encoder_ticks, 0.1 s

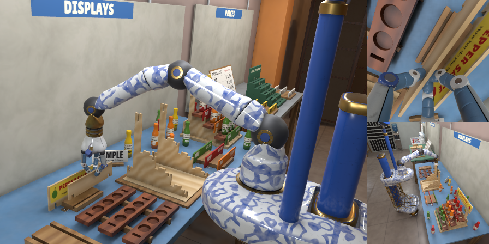R joints -1 62 22 64 -23 58 24, 645 122 106, 0 0 -100, 100 0 0, 1, tips 0 -12 145, 4 4 145, -6 4 144. Torso joints 594. Base. Camera -145 1007 715, 42 -85 -32, -88 -47 9
2041,2754,2295,2780,1789,2703,2318,1,0,-12,145,4,4,145,-6,4,144,594,0,0,2048

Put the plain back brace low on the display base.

2089,2724,2301,2771,1800,2743,2265,25,0,11,130,-24,-14,118,20,-12,120,594,0,0,2048
